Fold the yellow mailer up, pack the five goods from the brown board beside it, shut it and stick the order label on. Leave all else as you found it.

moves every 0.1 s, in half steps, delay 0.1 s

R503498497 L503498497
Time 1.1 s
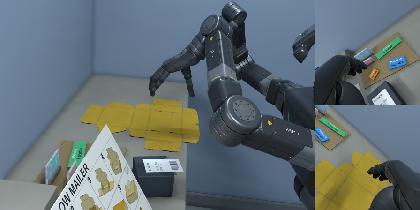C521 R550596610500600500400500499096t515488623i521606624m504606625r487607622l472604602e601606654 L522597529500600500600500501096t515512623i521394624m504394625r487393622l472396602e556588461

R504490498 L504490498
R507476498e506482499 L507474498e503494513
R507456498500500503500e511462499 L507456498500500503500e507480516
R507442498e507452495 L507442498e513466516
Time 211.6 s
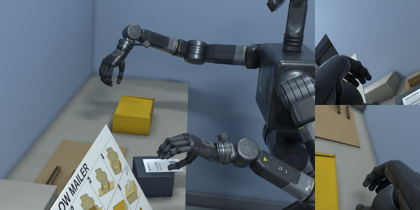C521 R467630637498600497438497422034t515522625i521571625m504571625r488573622l473574609e553601678 L520635494419557487557582509043t515482624i521425626m504424626r487424622l473422609e645652482

R502500501
hold
hold
R502500504
L500498503
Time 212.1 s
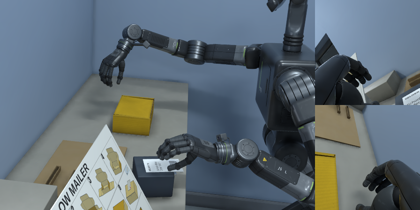C521 R467630638498600498438497422034t515522625i521571625m504571625r488573622l473574609e553601678 L520636494419558486557582510043t515482624i521425626m504424626r487424622l473422609e645653483

hold
hold
hold
B497497500
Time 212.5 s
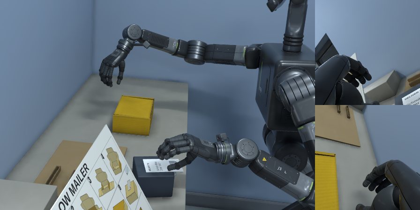C521 R467630638498600498438497422034t515522625i521571625m504571625r488573622l473574609e553601678 L520636494420558486557582510043t515482624i521425626m504424626r487424622l473422609e645653483

B490488500
B479477500
B469466499
B464460499
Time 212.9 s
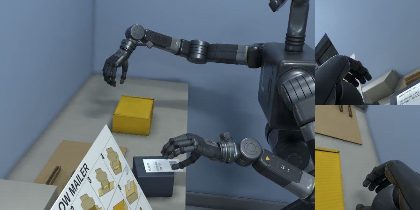C521 R472631643499600498438498422034t515522625i521571625m504571625r488573622l473574609e558601683 L525636499420558487557581510043t515482624i521425626m504424626r487424622l473422609e649653487

B463458499
L498500499 B467463499
B474472499
B485484500
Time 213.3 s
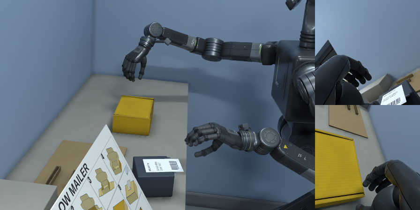C521 R490630661498600497437496422034t515522625i521571625m504571625r488573622l473574609e574601698 L543635517419557486557582509043t515482624i521425626m504424626r487424622l473422609e665653503

hold
hold
hold
hold
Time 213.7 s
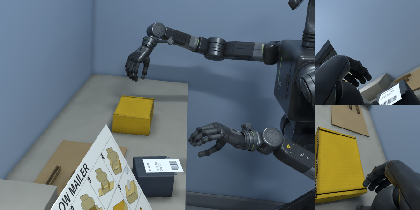C521 R492630662498600498437497422034t515522625i521571625m504571625r488573622l473574609e578601702 L544636518420558487557582510043t515482624i521425626m504424626r487424622l473422609e669653506

hold
hold
hold
hold
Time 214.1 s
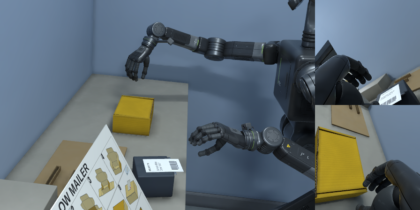C521 R492630662498600497437497422034t515522625i521571625m504571625r488573622l473574609e578601702 L545635518419558487557582509043t515482624i521425626m504424626r487424622l473422609e669653506

L494534495t500499500i500501500m500501500r500501500l500501500
L485566493t500498500i500502500m500503500r500502500
L475572493t500495499i500504499m500502499l500502500
L468552492t500498500i500502500m500502500r500502500
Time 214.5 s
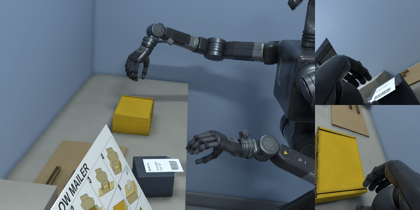C521 R492630662498600498437497422034t515522625i521571625m504571625r488573622l473574609e578601702 L542644517420558487557582510040t515481624i521426626m504426626r487425622l473423609e670655511

L462530493499498502500t500497500i500502500m500501500
L461516491t500494500i500503500m500502500r500502500l499502500
L459508493t500500501i500501500m500501500
L464506494t500501500m500501500
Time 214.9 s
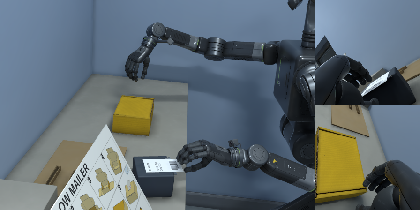C521 R492630662498600498437497422034t515522625i521571625m504571625r488573622l473574609e578601702 L535650515419557485556582510032t515476624i521429625m504428625r487427622l473425609e664660516

L477502497
hold
hold
Lt500498500i500503500m500503500r500503500l500503500
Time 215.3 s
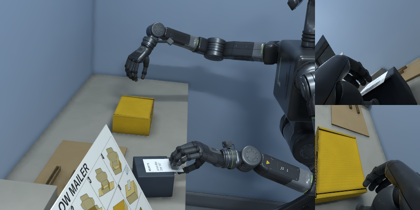C521 R492630662498600498437497422034t515522625i521571625m504571625r488573622l473574609e578601702 L530651515419557486556582510035t515478624i521429625m504428625r487428621l472426609e659661515

Lt500496500i500505500m500505500r500505500l500505500
Li500505500m500505500r500505500
Lt500496500i500506500m500505500r500505500l500505500
Lt500496500i500505500m500505500r500505500l500506500
Li500506500m500505500r500505500l500506500
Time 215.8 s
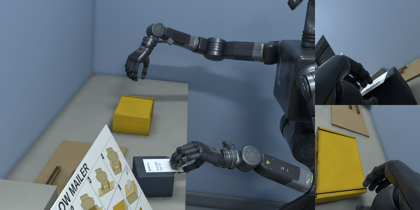C521 R492630662498600498437497422034t515522625i521571625m504571625r488573622l473574609e578601702 L530651515419557486556582510025t515474624i521434626m504433625r487433622l472431609e659661515

Lt500496500i500506500m500505500r500505500l500506500
Lt500496500i500506500m500505500r500505500l500506500
Lt500496500i500506500m500505500r500505500l500506500
Lt500496500i500501500m500505500r500505500l500506500
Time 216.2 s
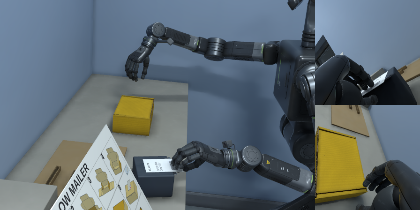C521 R492630662498600498437497422034t515522625i521571625m504571625r488573622l473574609e578601702 L531651515419557486556582510015t515470624i521441626m504440625r487439622l472438609e659661515

Lt500496500m500505500r500505500l500506500
Lt500496500i500500499m500501499r500505500l501505500
Lt500496500m500500499r500505500
Lt500496500
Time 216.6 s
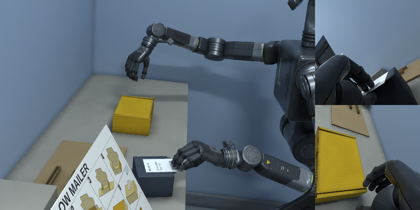C521 R492630662498600498437497422034t515522625i521571625m504571625r488573622l473574609e578601702 L531651515419557486556582510008t515465624i521442626m504443626r487445622l472446610e659661515

Lt500496500r500501500
Lt500495500
Lt500496499i500502500m500501500r500502499l500499500
Lt500493497i500504499m500502499r501503499
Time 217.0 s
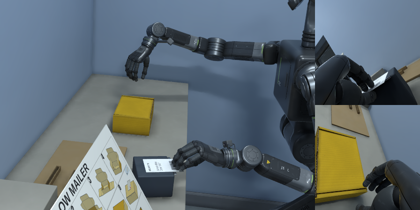C521 R492630662498600497437497422034t515522625i521571625m504571625r488573622l473574609e578601702 L531651515419557485556582509005t515462625i521442625m504442625r487446622l473447610e659661515

Lt501491496i500506498m500503499
Lt501489496i500507497m500505498r501504498l499500500
Li500507498
Lt500492498
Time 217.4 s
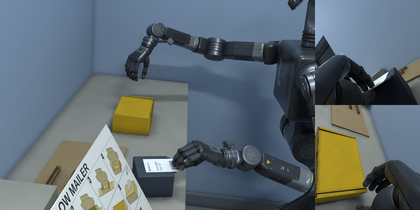C521 R492630662498600498437497422034t515522625i521571625m504571625r488573622l473574609e578601702 L531650515419557485556582509001t516459623i521444625m504443625r488446622l473446610e659661515

Ll500501500
hold
L500500500
L500486500
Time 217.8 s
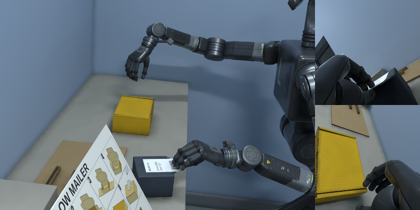C521 R492630662498600498437497422034t515522625i521571625m504571625r488573622l473574609e578601702 L531650515419557485556582509000t515459624i521444625m504443625r487446622l472447610e659661515

L500470500
L500458500
L504450501t501492497i499506498r500501500e488476457
L509442502e489472453
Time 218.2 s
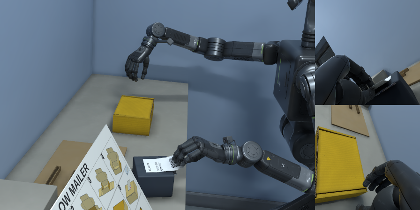C521 R492630662498600498437497422034t515522625i521571625m504571625r488573622l473574609e578601702 L530646515419557485556582510000t515457623i521446625m504445624r488449621l472447610e658659511

L512434502e489470453
L513432503
L512430504
L508432512
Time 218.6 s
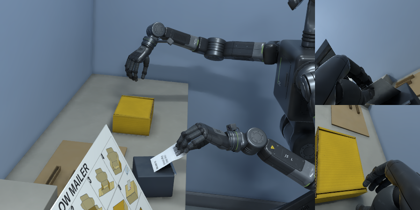C521 R492630662498600498437497422034t515522625i521571625m504571625r488573622l473574609e578601702 L532634515419557486556582510000t515457623i521446625m504445624r488448621l472447610e655654502

L503436525500502500500
L489454558500504500500
L474474590500506500500
L463488606500506500500e403534540
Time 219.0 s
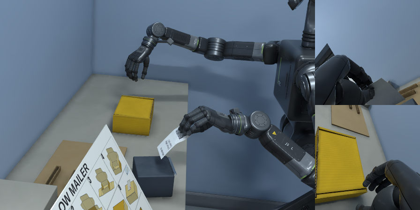C521 R492630662498600498437497422034t515522625i521571625m504571625r488573622l473574609e578601702 L532622520419557487557582509000t515457623i521446625m504445624r488448621l472447610e648651497

L460494609500506500500e405536554
L460496609500506500500e410536566
L462498611500508500500e416534576
L463496609502508501500e423528579
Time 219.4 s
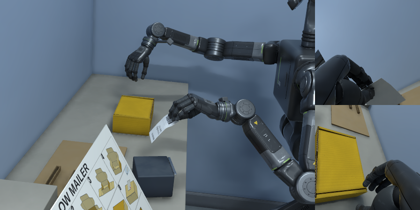C521 R492630662498600498437497422034t515522625i521571625m504571625r488573622l473574609e578601702 L524621542419558490557582507000t515457623i521446625m504445624r488448621l472447610e628658507

L463498609502508501500e429522584
L463496609500508500500e435514586
L462498611500508500500e441508589
L462498608500506500500e446502585
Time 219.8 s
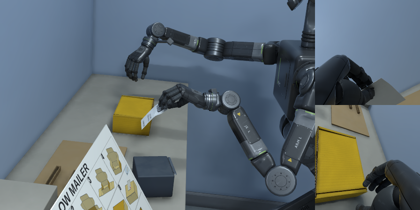C521 R492630662498600498437497422034t515522625i521571625m504571625r488573622l473574609e578601702 L516621564418558494557582504000t515457623i521446625m504445624r488448621l472447610e614663524

L462498608500506500500e449496579
L463496609500508500500t501494498r500501500e438480555
L463498606502508501500e428464529
L461498605502508501500e418450519
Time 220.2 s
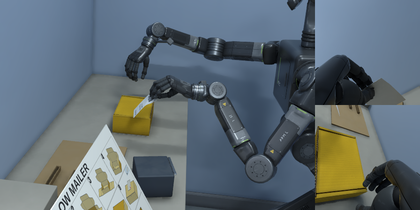C521 R492630662498600497437497422034t515522625i521571625m504571625r488573622l473574609e578601702 L508621587418558497558582502000t515457623i521446625m504445624r488449621l472447610e602661540

L461498605e419444524
L463498606500506500500e434452547
L463496606500508500500
L462496608500508500500
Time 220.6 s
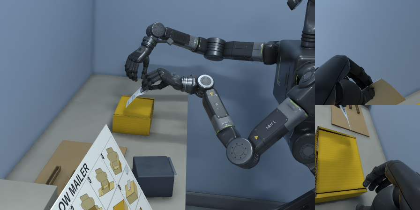C521 R492630662498600498437497422034t515522625i521571625m504571625r488573622l473574609e578601702 L500621608418557500557582500000t515457623i521446625m504445624r488449621l472447610e587651546

L465496600500508500500
L478498565
L494498523
hold
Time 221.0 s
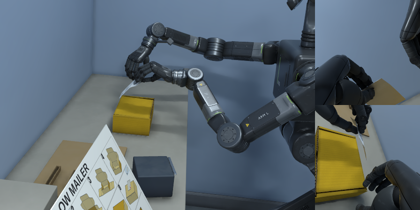C521 R492630663498600497437497422034t515522625i521571625m504571625r488573622l473574609e578601702 L493621628418557504557582496000t515457623i521446625m504445624r488449621l472447610e582646561

hold
hold
hold
hold
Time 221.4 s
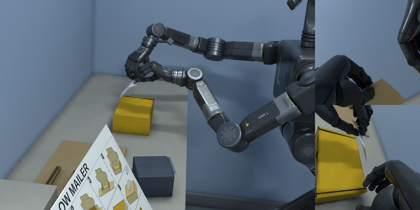C521 R492630662498600497437497422034t515522625i521571625m504571625r488573622l473574609e578601702 L493621628418557504557582497000t515457623i521446625m504445624r488449621l472447610e582646561

L501498496
hold
hold
hold
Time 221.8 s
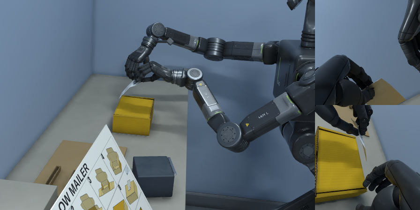C521 R492630663498600497437497422034t515522625i521571625m504571625r488573622l473574609e578601702 L493621628418557504557582497000t515457623i521446625m504445624r488449621l472447610e582646561

L500524500500498500500e503504500
L496548502500496500500e510510500
L496558502e514514501
R501498493 L500546500i500506498r500501500e514514499
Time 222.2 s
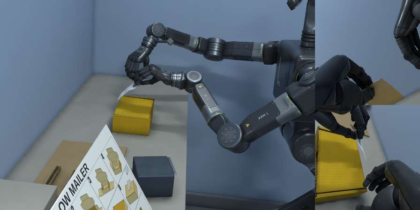C521 R492630662498600497437497422034t515522625i521571625m504571625r488573622l473574609e578601702 L492626628418558503557582497000t515457623i521446625m504445624r488449621l472447610e583647561

R497512462503496497500 L514536499e517516495
R494526425502490494500 L527530496e519518492
R490532402503488493500 L531530497e520520491
R489534399505488491500 L528532494
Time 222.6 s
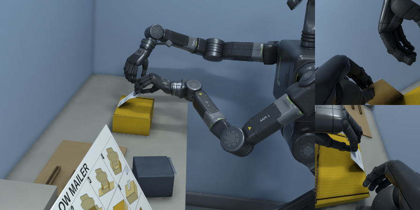C521 R491633656500600498440499420034t515522625i521571625m504571625r488573622l473574609e576601697 L494634629418557503557582497000t515458623i521446625m504445624r488450621l472447610e587651560

R488534403505488491500 L524534496
R489536409503488493500 L523534498
R493536435503492497500 L518536499
R499538463 L514536499
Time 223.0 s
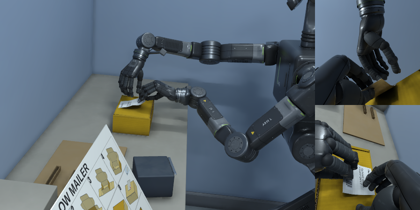C521 R488641637507600501447504415034t515522625i521571625m504571625r488573622l473574609e569600679 L499642628418557503557582497000t515458624i521447625m504445624r488450621l472447610e591654559

R502538488 L508524499
R503534497500500500500 Lt500495499i499505498m500502500
R501520498 L500496500t500498499i500502499m500501500
R503516500 L497490500t500500499i500499500m500499500r500501499
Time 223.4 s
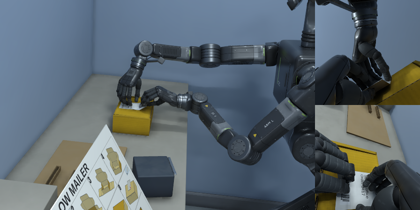C521 R488647632507600501448505415033t515522625i521570625m504570625r488573622l473574609e569602673 L501647628418557503557582498000t515458624i521447625m504445624r487449622l472447610e593656558

Ri500503501m500503501 L494488501t500501499i500498500m500498499r500500499l500498500
Ri500504501m499504501 L494488501t500499500i500500501m500499500r500501500l500499500
Ri500505501m499505502 L496488499t500499500i500499500m500499500r501500500l500499500
Ri500506501 L497488500t500502500i500496500m500496500r500497500l500496500
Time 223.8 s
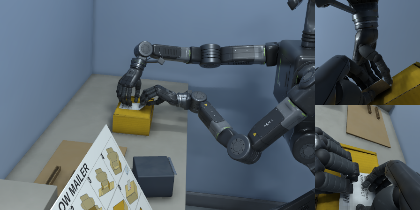C521 R488648632506600501448504415031t515522625i521568625m504569624r488573622l473574609e569603673 L500645628418557503557582497001t515460624i521445625m504444624r487449621l473446609e592656558

Rm500506502 L498490499t500511500i500490500m500490501r500489500l500490500
Ri500507501 Lt500514499i500489500m500490501r500485500l500486500
Lt500514499i500492500r500489500l499489500
Ri500507502m500507503 Lt501510499i500496500r500493500l500493500
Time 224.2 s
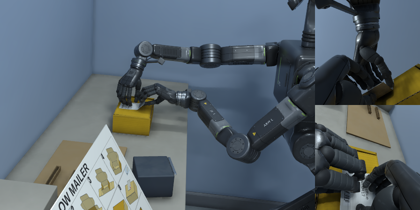C521 R488648632506600501448504415032t515522625i521569625m504570624r488573622l473574609e569603673 L499644628418557503557582497017t515469624i521438625m504436625r488440622l473437610e592655559

Ri500508502
Rm500507503 L508496499
Rm500508503 L523496498t500500501
Ri500509502 L534494499t500498501
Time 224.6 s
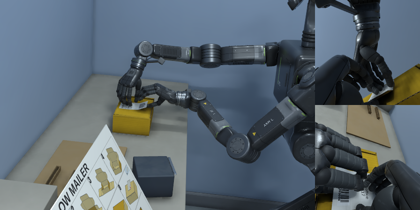C521 R488647632506600501448504415032t515522625i521570625m504570625r488573622l473574609e569603673 L499644628418557503557582497030t516479623i521434625m504434625r488433622l473431610e592655559

Ri500509501 L542492498e513510490
R505516504m499508503 L537492499t500497500
hold
Ri499505501m499508503 Lt500497500
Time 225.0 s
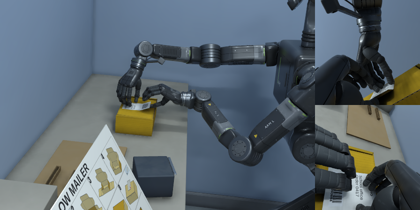C521 R488647631506600500449503414035t515522625i521573626m505571625r488573622l473574609e569603673 L504643627418557503557582497028t515476625i521434625m504434625r488433622l473431610e594657557

Ri500503500
Ri500502500
Ri500501500
Ri499500500
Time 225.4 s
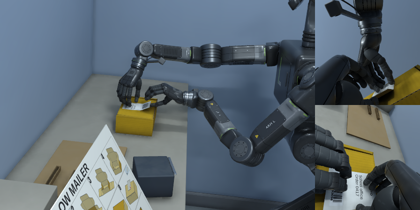C521 R488647631506600500448503414036t515522625i521575626m504572625r488573622l473574609e569603673 L506643627418557503557582497025t516474625i521434625m504434625r488433622l473431610e594657557

Ri500499500 L498500499
L497500500
Ri500498500m499508503
Ri500497500
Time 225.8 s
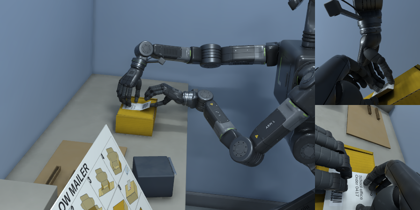C521 R488647631506600500448503414036t515522625i521575626m504571625r488573622l473574609e569603673 L506643627418557503557582497025t516474625i521434625m504434625r488433622l473431610e594657557

L498500499
Ri500496499
L501500498
Ri500495499 L510498498
Ri500499500 L520498498
Rm499509503 L525498497
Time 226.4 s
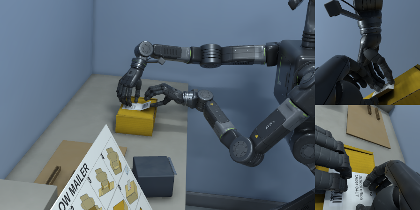C521 R488647631506600500448503414034t515522625i521571625m504571625r488573622l473574609e569603673 L506643627418557503557582498025t516474625i521434625m504434625r488433622l473431610e595657557

Ri500501500 L525500497
hold
Rm499509503 L506500499
hold
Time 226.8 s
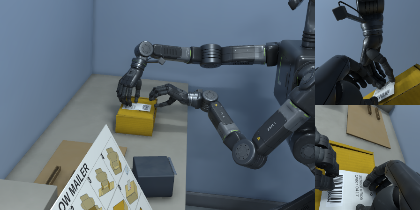C521 R488647631506600501448503414034t515522625i521571625m504571625r488573622l473574609e569603673 L511643627418557503557582498025t516473625i521434625m504434625r488433622l473431610e597659556

hold
Rm499509503
L502494494t499502500i500497500m500497500r500497500l500497500
Rm499510504 L515468469501506493500t499503500i500496500
R503512505 L532440438500514487500t500502500i500497500e494496434
R513494503 L540424419500518484500t500505500i500495500m500495500r500495500l500496500e487488415
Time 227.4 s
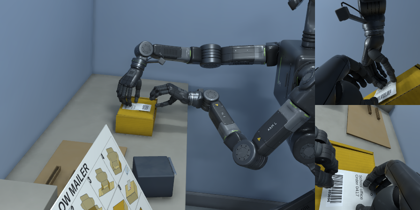C521 R488647631506600501449503414034t515522625i521571625m504572625r488573622l473574609e569603673 L512641625419559504559581497029t515475625i521432625m504432625r488431622l473429610e597659554

R524476502 L537426416497520485500t500502500i500498500m500498500r500498500l500498500e481478412
R543478494503502497500m499507502 L518440417495522481500t500506500i500495500m500494500r500494500l500495500e475466410
R555492493501504498500m500497499 L500454418492524475500t500502500i500499500m500498500r500498500l500498500e468450402
R548516495m501492497 L485468416490526474500t500505500i500495500m500495500r500495500l500495500e469436395
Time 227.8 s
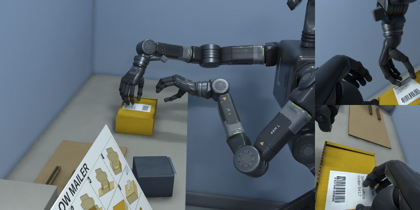C521 R492644631507600502448505415039t515522625i521571625m503581629r488573622l473574609e570604680 L518628609428568514566574487036t515479625i521428625m504428625r488427622l473425610e594655536

R527530499m501492497 L474476415489528473500t500502500i500498500m500499500r500499500l500498500e473428393
R508526499m501495498 L465482415490530471500t500506500i500494500m500495500r500495500l500495500e479422398
R504510501m500498500 L464482417490530471500t500502500i500499500m500498500r500499500l500499500
R514490501 L464484417490528471500t500505500i500495500m500494500r500494500l500495500
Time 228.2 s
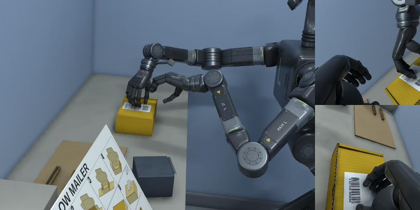C521 R498648630506600502447505416035t515522625i521571625m504572624r488573622l473574609e573609686 L514623592445581520575559468044t515483625i521423625m504424625r487423622l473421610e588642516

R526472503e505488522 L469484424491526472500m500496500r500496500
R538474500 L482486452495518481500
R547492499 L497490482
R540518499
